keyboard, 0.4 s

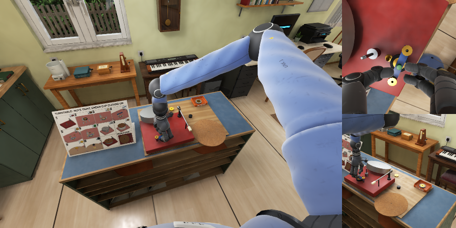R -55 724 507, 0 100 1, 62 0 -78, 22, tips 0 -23 159, 15 21 160, -15 22 160. Base. Head -7 46. Camera 1684, 0 72 69, 100 0 0

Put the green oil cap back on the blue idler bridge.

> d15 r4 s9 x1
